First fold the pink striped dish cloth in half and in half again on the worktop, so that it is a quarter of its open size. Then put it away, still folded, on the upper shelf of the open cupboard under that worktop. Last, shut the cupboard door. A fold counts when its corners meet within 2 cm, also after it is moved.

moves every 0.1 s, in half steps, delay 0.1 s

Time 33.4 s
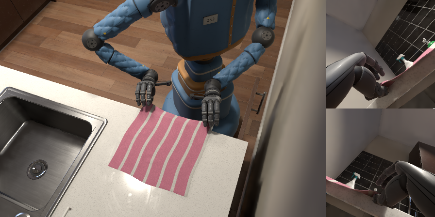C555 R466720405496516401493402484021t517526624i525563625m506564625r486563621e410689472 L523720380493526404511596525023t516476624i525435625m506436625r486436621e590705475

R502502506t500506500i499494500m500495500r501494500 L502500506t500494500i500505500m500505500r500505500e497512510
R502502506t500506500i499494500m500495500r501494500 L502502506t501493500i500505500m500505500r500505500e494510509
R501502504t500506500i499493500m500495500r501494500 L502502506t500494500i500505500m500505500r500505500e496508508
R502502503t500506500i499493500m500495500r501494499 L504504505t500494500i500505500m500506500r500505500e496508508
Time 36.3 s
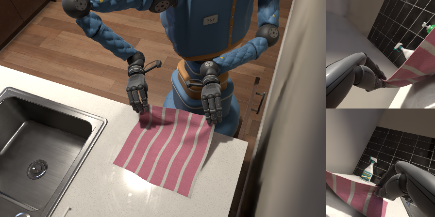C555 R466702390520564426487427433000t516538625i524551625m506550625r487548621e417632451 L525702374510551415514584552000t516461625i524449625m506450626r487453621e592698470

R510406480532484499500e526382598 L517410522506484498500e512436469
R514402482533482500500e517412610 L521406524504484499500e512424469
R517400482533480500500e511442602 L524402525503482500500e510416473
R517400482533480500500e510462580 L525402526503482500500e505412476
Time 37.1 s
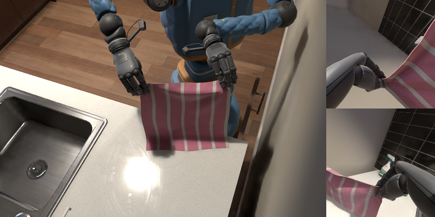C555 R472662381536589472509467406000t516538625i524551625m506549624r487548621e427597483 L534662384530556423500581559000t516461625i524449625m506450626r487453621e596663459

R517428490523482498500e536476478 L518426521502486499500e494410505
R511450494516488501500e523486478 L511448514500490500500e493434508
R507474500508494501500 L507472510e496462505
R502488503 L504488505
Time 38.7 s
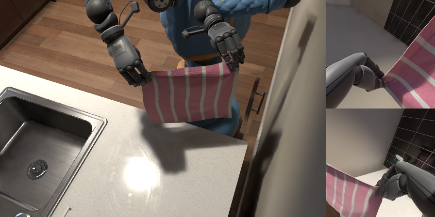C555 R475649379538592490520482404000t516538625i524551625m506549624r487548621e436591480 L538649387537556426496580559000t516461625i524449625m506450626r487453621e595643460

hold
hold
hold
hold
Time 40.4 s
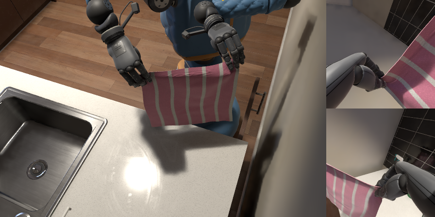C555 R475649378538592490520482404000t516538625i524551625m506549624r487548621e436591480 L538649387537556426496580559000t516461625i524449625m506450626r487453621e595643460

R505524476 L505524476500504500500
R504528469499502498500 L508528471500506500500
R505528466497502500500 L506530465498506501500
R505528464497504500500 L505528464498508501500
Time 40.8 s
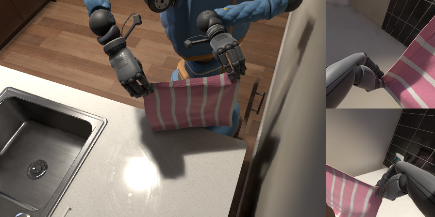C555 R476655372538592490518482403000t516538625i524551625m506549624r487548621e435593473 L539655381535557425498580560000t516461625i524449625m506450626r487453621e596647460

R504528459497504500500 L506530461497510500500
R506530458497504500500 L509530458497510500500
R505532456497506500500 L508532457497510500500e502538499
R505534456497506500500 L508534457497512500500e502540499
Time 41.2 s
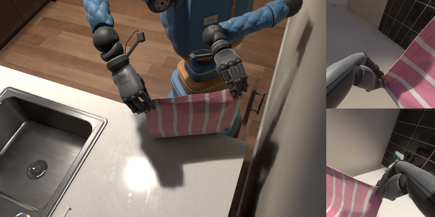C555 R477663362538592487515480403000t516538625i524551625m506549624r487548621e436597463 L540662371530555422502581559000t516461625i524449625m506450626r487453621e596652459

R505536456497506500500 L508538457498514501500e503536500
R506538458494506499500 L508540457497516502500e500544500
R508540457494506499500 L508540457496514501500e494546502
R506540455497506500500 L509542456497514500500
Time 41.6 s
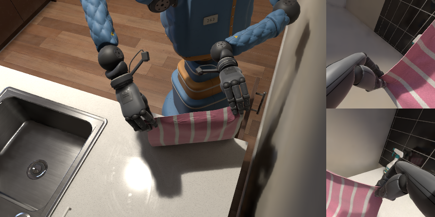C555 R478671352538591483511478403000t516538625i524551625m506549624r487548621e436602453 L540671360522554419507582557000t516461625i524449625m506450626r487453621e597660459

R505540456497506500500 L508540457497514500500
R504540462494506499500 L507540462496514501500
R504540472494506499500 L506538471497512502500
R503538490493504500500 L503540490e485536506
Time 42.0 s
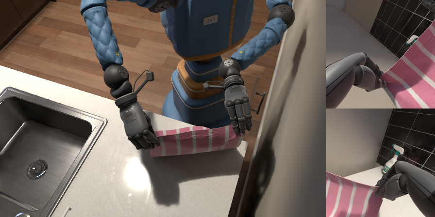C555 R478682341537590479506475403000t516538625i524551625m506549624r487548621e438611441 L541682349512552416513583554000t516461625i524449625m506450626r487453621e594668460

R501536512490502500500 L501538512e495536506
R498536534487500500500 L498536531502496499500
R496534548486500498500 L497532542503492498500
R497538552487500500500e441552524 L496536548504492499500
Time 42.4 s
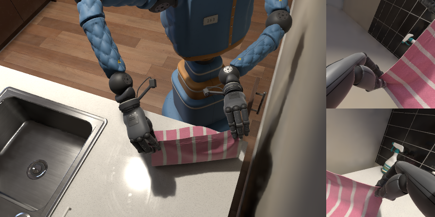C555 R478690345537589472505468405000t516538625i524551625m506549624r487548621e432617442 L541690353514553416513583555000t516461625i524449625m506450626r487453621e594674461

R496538551487500500500e444558525 L498536547503492500500e504536509
R496536551486498498500e443566528 L498538544503490500500e497544512
R497536552483498498500e442578533 L497536542504488499500e490540513
R495538554480500500500 L494534542506486498500e483530510
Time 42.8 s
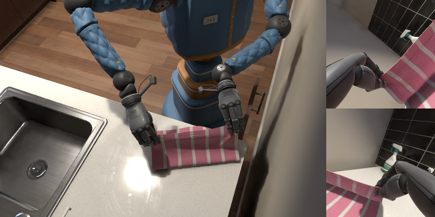C555 R477700356538584462505456410000t516537625i524551625m506549624r487548621e416633451 L540700364520556420508581558000t516461625i524449625m506450626r487453621e596683464

R494538552477500500500 L496534541506484498500e477524510
R497538550477498500500 L497536540506484501500e476522508
R501536544479496498500 L498534537506484501500
R500536540479498498500 L497532532507484500500
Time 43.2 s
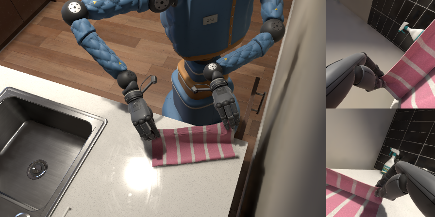C555 R476708366539576448506442419000t516537625i524550625m506549624r487548621e409646457 L539708372530559425501578562000t516461625i524449625m506450626r487453621e592688466

R498532534480498497500 L496528528506486498500
R498522524486498498500 L498520521504490499500
R499512516490498500500 L499512516503492500500
R500504510 L502504509
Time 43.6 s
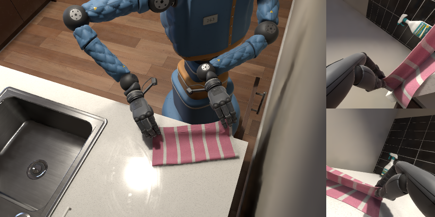C555 R476713370541570441506433426000t516537625i524550625m506549624r487548621e409650458 L539713376536561430497576565000t516461625i524449625m506450626r487453621e589691467

R501500504
hold
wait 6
R504496505 L501500504
R503500508 L503502508e499510506
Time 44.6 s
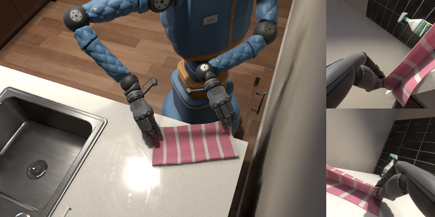C555 R476714371541569440506433426000t516537625i524550625m506549624r487548621e409651458 L539714376537562430496576565000t516461625i524449625m506450626r487453621e588692468

R504504509 L506506511e502518509
R507508512 L508508511e504520509
R508510514 L508510511
R508510514 L508510514
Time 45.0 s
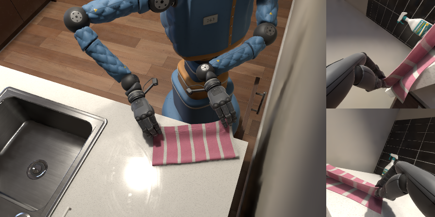C555 R477716373541569440506432426000t516537625i524550625m506549624r487548621e408653458 L540716378536562430496576565000t516461625i524449625m506450626r487453621e589696469

R506506511 L506506511
R503504508497500500500 L503504508
hold
R502498503500500500500
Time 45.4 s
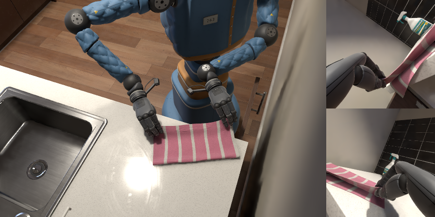C555 R478718374541568440506432427000t516537625i524550625m506549624r487548621e408655457 L541718379537562430496576565000t516461625i524449625m506450626r487453621e590697470

L502496503
hold
hold
Rt502515495i499492497m500498499 Lt502485495i499508497m500505497r500499500
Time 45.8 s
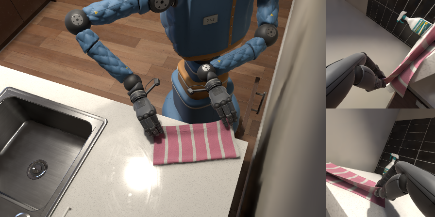C555 R478718374541568440506432427000t516537625i524550625m506549624r487548621e408655457 L541718380537562430496576565000t516461625i524449625m506450626r487453621e590697470

Rt501506497i500501500m500505500r499508501 Lt501495498i500499500m500497499r499492500
Rt501493499i501513501m500512500r498521502 Lt501509499i501487501m500490498r499485501
Rt501486499i502519501m500521501r498522501 Lt501517499i502480501m500478501r498476502
Rt501483499i502520499m500517500r499512499 Lt501518499i502482500m500482500r498483500
Rt500490500i501512499r499506498 Lt500511500i501490499
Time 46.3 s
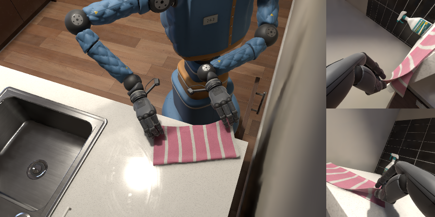C555 R478718374541568440506432427019t517529624i525564626m506565625r486568623e408655457 L541718380537562430496576565020t517471624i525434626m506434626r486433623e590697470

Lm500498499r500498498
Ri500501500 Lt500501500
hold
hold
hold
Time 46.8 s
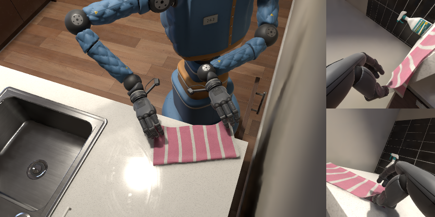C555 R478718374541569440506432427033t517523623i526572625m506571624r485571621e408655457 L541718380537562430496576565032t517478623i526429625m506429625r485429621e590697470

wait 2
Rt500500499
hold
R501496504503500500500 L501496504503500500500
R499496506506500501500 L501494504506500501500
R500492507508500501500 L502492506508500501500
R500492510511500502500t500500501 L500490510511500502500
R501492514514500502500 L500490517514500502500
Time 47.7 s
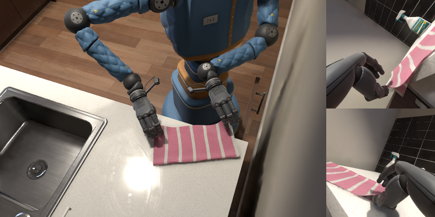C555 R478718375541571443506435424033t517522623i526572625m506571624r485571621e409653458 L541717380536565433496573568033t517478623i526429625m506429625r485429621e591696470

R500494523516500501500 L500492523516500501500
R498492531516500501500 L500492530516500501500
R496492538514500502500 L498492537513500500500
R497490542511500502500 L497490542508500501500
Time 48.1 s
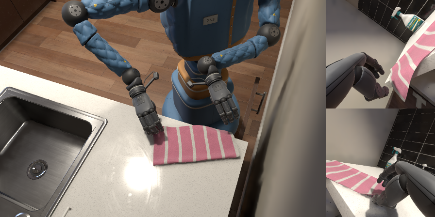C555 R477717380540578452507445417033t517522624i526572625m506571624r485571621e409642459 L540716386535573441495564577033t517478623i526428625m506429625r485429621e593697470

R498488541 L497488542506498501500e508502501
R498488534 L498488534
R498490524 L500490523503500500500
hold
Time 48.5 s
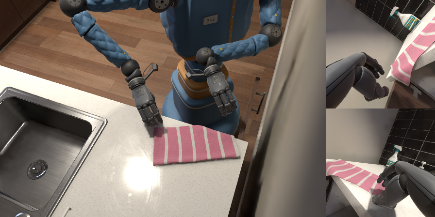C555 R477715387539580455507448415033t517522624i526572625m506571624r485571621e410636460 L540715393536575444494561579033t517478623i526428625m506429625r485429621e594697470

L501498504500500500500
hold
hold
L502496503
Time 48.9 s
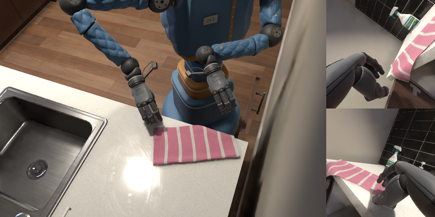C555 R477715388540580455507448415033t517522624i526572625m506571624r485571621e410635460 L540715394535575445495561579033t517478623i526428625m506429625r485429621e595697470

hold
hold
hold
hold
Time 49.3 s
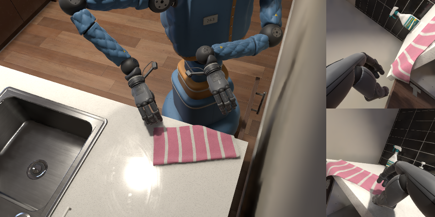C555 R477715388540580455507448415033t517522624i526572625m506571624r485571621e410635460 L540715394535575445495561579033t517478623i526428625m506429625r485429621e595697470

hold
hold
hold
hold
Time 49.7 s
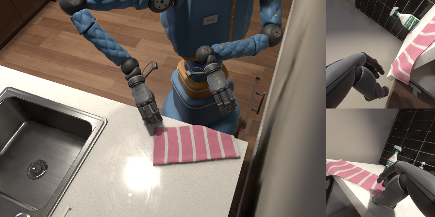C555 R477715388540580455507448415033t517522624i526572625m506571624r485571621e410635460 L540715394535575445495561579033t517478623i526428625m506429625r485429621e595697470

hold
hold
hold
hold
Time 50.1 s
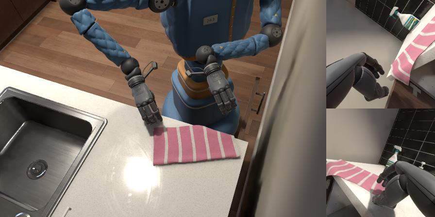C555 R477715388540580455507448415033t517522624i526572625m506571624r485571621e410635460 L540715394535575445495561579033t517478623i526428625m506429625r485429621e595697470

hold
hold
R507496500502504503500t500499500i500501500m500501501r500501500 L498498504496502501500t500501500i500499499m500499499r500498500
R514494495505508506500t500493500i501506500m500507501r499507500 L495502504491506502500t500507500i501493499m500493499r499493500
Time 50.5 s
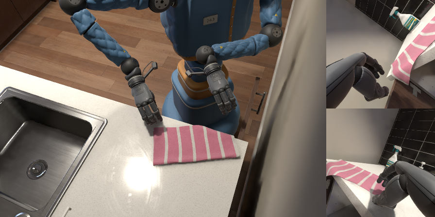C555 R477715388540580455507448415033t517522624i526572625m506571624r485571621e410635460 L540715394535575445495561579033t517478623i526428625m506429625r485429621e595697470

R523494488507514510500t500488500i501512500m500512500r499512500 L495506504485510504500t500512500i501488500m500488500r499488500
R531492484510518513500 L494510505480514503500
R535492484511520514500 L491512504478516504500
R536492481512520516500 L491514504478516504500e516528521
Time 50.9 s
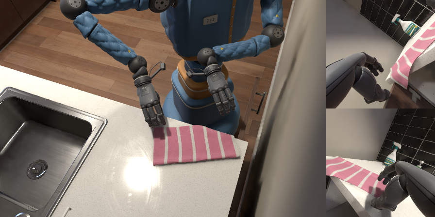C555 R482714385528586456501454411055t517512624i527583625m506582625r484582621e411643456 L538716394529568433500570571054t517489623i527417625m506418625r484417621e599700472

R527494482511518514500 L491512504480514503500e511532524
R520494487508514511500e503688518 L494508505484512502500e509526518
R518494491507510510500e526662505 L494506505485510504500e508520514
R526494491509508508500 L495506504487510502500e506518515
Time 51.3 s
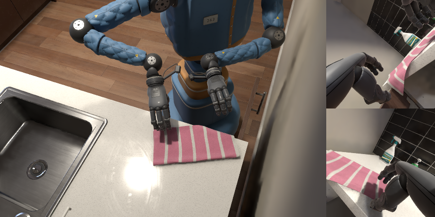C555 R487714381514591461493461408057t517511624i527584625m506583625r484583621e412677457 L535719394520559422505579561056t517490623i527417625m506417625r484417621e601706476

R534496482513508510500 L497508502484512502500
R548494471518506511500 L492512503478514504500e506522521
R561496464524502509500 L492516503475518504500e502530526
R567494460529496508500 L491516504474518505500e502528526
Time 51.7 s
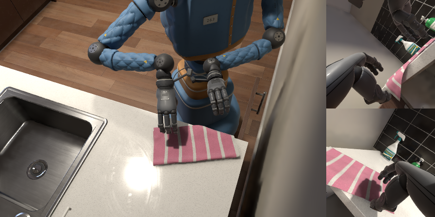C555 R495714376506596472491473404057t517511624i527584625m506583625r484583621e428694445 L533721394510548413508587549056t517490623i527417625m506417625r484416621e603711481

R570492457529494508500 L488514504474518505500e496522521
R567492460528494507500 L488516504475518504500e493518518
R556494468522496503500 L492512503480516503500e492512513
R539494478516498501500 L495508504487512502500e493508510
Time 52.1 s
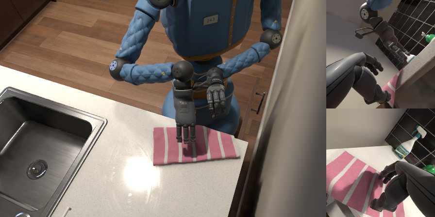C555 R508714369501600492495492400057t517511624i527584625m506583625r484583621e444697433 L531724394499533405511594532056t517490623i527417625m506417625r484416621e602715484

R522494489508498501500 L497500502491506502500e494504505
R509496496 L498498504
hold
hold
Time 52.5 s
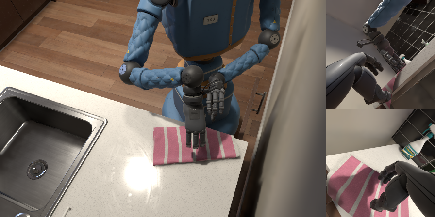C555 R513714365500600500497500400057t517511624i527584625m506583625r484583621e452696428 L530725394493526404511596525056t517490623i527417625m506417625r484416621e601716486

hold
R500510503
R501522504
R501530504
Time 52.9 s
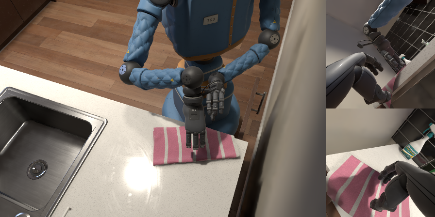C555 R513715365500600500497500400057t517511624i527584625m506583625r484583621e452696429 L530725394493526404511596525056t517490623i527417625m506417625r484416621e601716486

R501528502
R501522502
R501514504500502500500
R492506509500508500500
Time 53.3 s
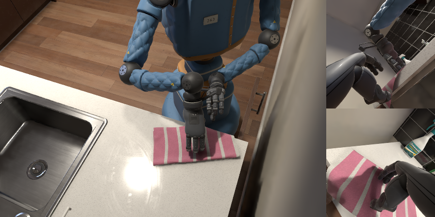C555 R513721365500600500497500400057t517511624i527584625m506583625r484583621e451699431 L530725394493526404511596525056t517490623i527417625m506417625r484416621e601716486

R481502514501512502500
R469502518501518502500t500499499
R463502520500524500500
R460502523500526500500
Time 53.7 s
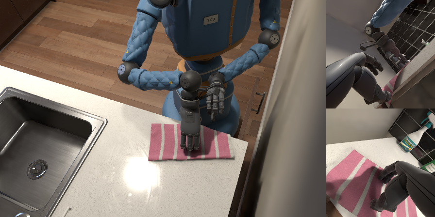C555 R509721368500600500486500401057t517511623i527584625m506583624r484583621e449699432 L530725394493526404511596525056t517490623i527417625m506417625r484416621e601716486

R461502524501526502500t499499500
R461502524501526502500
R461502524501526502500i500499500
R460502523503526500500
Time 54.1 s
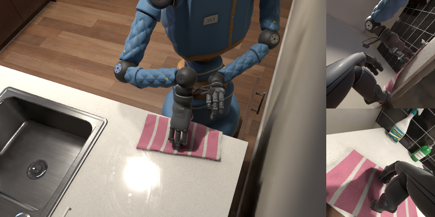C555 R500722372500600499467499405057t517510623i527584625m506583624r484583621e446700435 L530725394493526404511596525056t517490623i527417625m506417625r484416621e601716485

R462502523503524500500m500501501
R467502520501520502500
R475502516501516502500t500500501
R484502512503510500500
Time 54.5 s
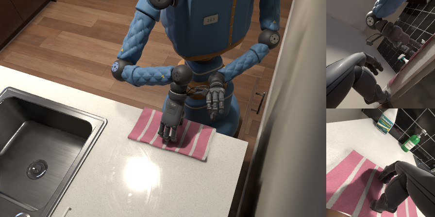C555 R493721376500600499453499412057t517510623i527583625m506583625r484583621e442701437 L530725394493526404511596525056t517490623i527417625m506417625r484416621e601716485

Ri500500499
hold
Ri500501500
hold
R502504506t500500499
R502502506t500501499i500497500m500499500r500496500
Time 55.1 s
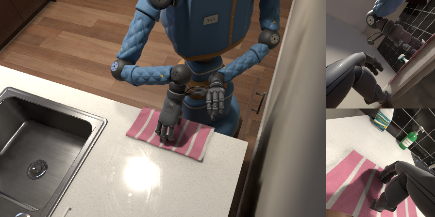C555 R492721376500600500450500413058t517510624i527584625m506584625r484583621e442701438 L530725394493526404511596525056t517490623i527417625m506417625r484416621e601716485

R502500509t500506500i500495500m500497500r501494500
R502496509t500508500i499493500m500495500r501493500
R502490506t500505500
R502482503500500500500m500496500r500495500
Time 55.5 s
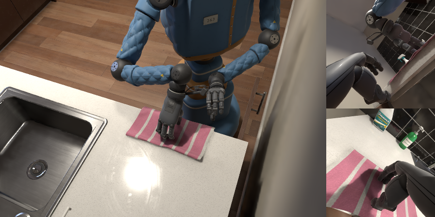C555 R492721377500600500450500413047t517516624i526578625m506581625r485577621e442701438 L530725394493526404511596525056t517490623i527417625m506417625r484416621e601716485

R502468503t500496500i500504500m500502500r500505500e500484487
R501456504498500501500t500493500i501507500m500505500r499508500e493468480
R498450507495500504500t500494500r499508500e482452479
R494452509489498506500e474448485
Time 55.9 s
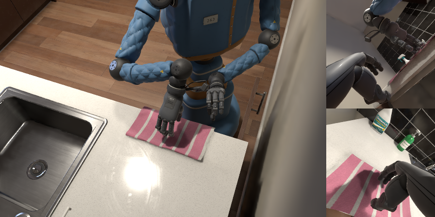C555 R492713378499600498450498413055t517511624i527583625m506583625r484582621e440695434 L530725394493526404511596525056t517490623i527417625m506417625r484416621e601716486

R489466516480496510500e470464500
R487482522472494516500
R486492525469492518500
R486492525469492518500
